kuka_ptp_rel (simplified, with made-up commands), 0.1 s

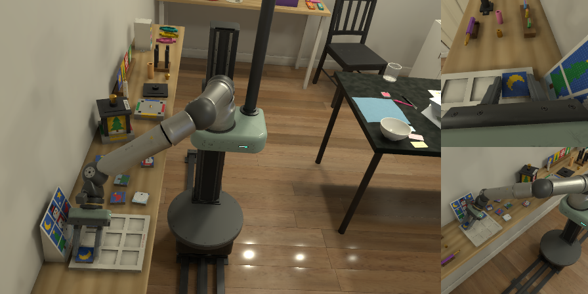R joints 8 69 -54 78 -61 -59 -103, 709 -377 871, 79 0 -62, 1 -100 0, 46. Torso joints 494. Base. Camera 1343 -91 1799, -78 7 -63, 1 100 10

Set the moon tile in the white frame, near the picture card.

PTP_REL {A1 -0.03, A2 -0.03, A3 0.04, A4 0.15, A5 0.27, A6 -0.04, A7 -0.33}
GRIP(61.4)
